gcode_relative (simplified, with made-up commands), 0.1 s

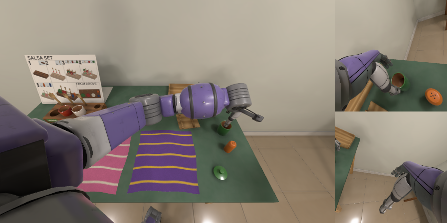R 458 -440 313, 0 0 -100, 100 0 0, 96, tips 15 -12 123, 21 106 124, 4 106 125, -13 107 122. L 571 -73 111, 0 0 -100, -96 29 0, 72, tips 15 -4 124, 23 -90 125, 7 -90 126, -10 -40 66. Base. Head 28 48. Camera 137 37 537, 59 31 -74, 47 -88 0

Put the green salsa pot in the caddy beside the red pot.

T2 G91 G1 X-0.1 Y0.4 Z-2.6 A0.0 B0.0 C0.0 S72.0
